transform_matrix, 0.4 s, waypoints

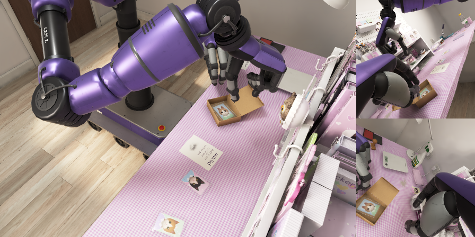R 772 -266 233, 6 -9 -99, 63 78 -3, 28, tips 26 44 218, 26 120 220, 11 76 130, -17 70 116, -38 68 104. L 580 -105 97, 35 -37 -86, -59 62 -51, 8, tips 32 -99 205, 37 -132 220, 7 -133 220, -17 -70 116, -37 -69 104. Camera 912 -894 816, -35 54 -76, 84 55 0
right matrix: -0.778 0.625 0.060 0.772 0.620 0.780 -0.088 -0.266 -0.102 -0.031 -0.994 0.233; gripper: 0.028; thumb: 0.026 0.044 0.218; index: 0.026 0.120 0.220; middle: 0.011 0.076 0.130; ring: -0.017 0.070 0.116; little: -0.038 0.068 0.104
left matrix: -0.724 -0.592 0.354 0.580 -0.690 0.620 -0.374 -0.105 0.002 -0.515 -0.857 0.097; gripper: 0.008; thumb: 0.032 -0.099 0.205; index: 0.037 -0.132 0.220; middle: 0.007 -0.133 0.220; ring: -0.017 -0.070 0.116; little: -0.037 -0.069 0.104

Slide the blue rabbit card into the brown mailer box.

right matrix: -0.778 0.624 0.071 0.772 0.618 0.781 -0.092 -0.266 -0.112 -0.028 -0.993 0.233; gripper: 0.027; index: 0.026 0.119 0.220; ring: -0.017 0.070 0.115; little: -0.037 0.068 0.103
left matrix: -0.720 -0.600 0.347 0.558 -0.694 0.624 -0.360 -0.084 -0.001 -0.500 -0.866 0.119; thumb: 0.032 -0.098 0.205; index: 0.037 -0.133 0.220; middle: 0.007 -0.132 0.220; little: -0.037 -0.068 0.104
